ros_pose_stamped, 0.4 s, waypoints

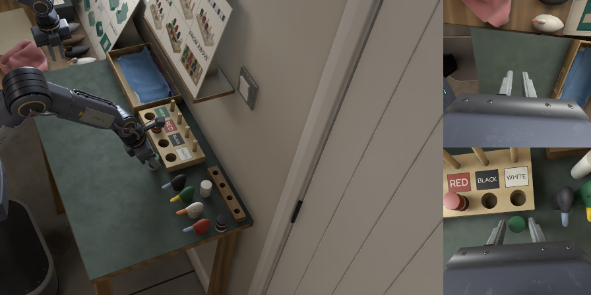R 576 -278 44, 42 -4 -91, -10 -99 0, 46. L 458 180 131, 9 -1 -100, 99 -9 9, 18. Base. Camera 93 -1202 1362, 40 50 -76, 85 -52 11
right_pose: {position: {x: 0.5757, y: -0.2781, z: 0.0441}, orientation: {x: 0.975, y: -0.050, z: 0.217, w: 0.012}}
right_gripper: {position: 0.0461}
left_pose: {position: {x: 0.4581, y: 0.1802, z: 0.1308}, orientation: {x: 0.739, y: 0.672, z: 0.030, w: 0.033}}
left_gripper: {position: 0.0179}
base: {forward: 0.0000, left: 0.0000, turn_left: 0.000}

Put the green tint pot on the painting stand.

right_pose: {position: {x: 0.5763, y: -0.2789, z: 0.0424}, orientation: {x: 0.975, y: -0.050, z: 0.217, w: 0.012}}
right_gripper: {position: 0.0421}
left_pose: {position: {x: 0.4580, y: 0.1803, z: 0.1308}, orientation: {x: 0.739, y: 0.672, z: 0.030, w: 0.033}}
base: {forward: 0.0000, left: 0.0001, turn_left: 0.000}
